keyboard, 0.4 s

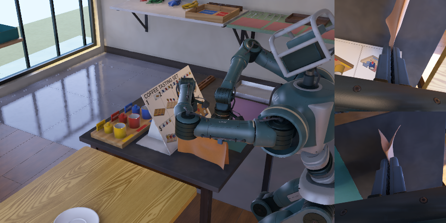R 221 876 1388, 0 100 1, -52 1 -85, 2. L 82 875 1482, 1 100 -2, -53 -1 -85, 2. Base. Camera 1007, 0 47 88, 100 0 0

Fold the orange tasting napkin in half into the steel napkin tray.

R> a1 r23 s1 z3 L> r23 z3
